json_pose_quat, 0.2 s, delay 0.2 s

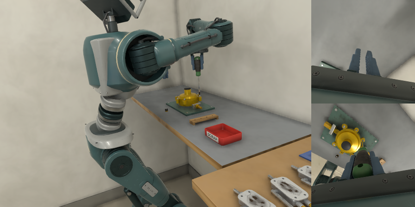R 456 30 217, 0 -2 -100, 70 -72 1, 32. L 463 401 130, 0 0 -100, 96 27 0, 15. Base. Camera -234 -866 380, 41 87 -29, 88 -45 -11
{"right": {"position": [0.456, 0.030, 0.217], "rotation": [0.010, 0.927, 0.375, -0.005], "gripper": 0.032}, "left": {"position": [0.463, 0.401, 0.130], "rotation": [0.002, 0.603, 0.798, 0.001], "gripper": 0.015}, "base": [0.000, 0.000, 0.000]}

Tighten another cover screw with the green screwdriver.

{"right": {"position": [0.455, 0.030, 0.209], "gripper": 0.000}}
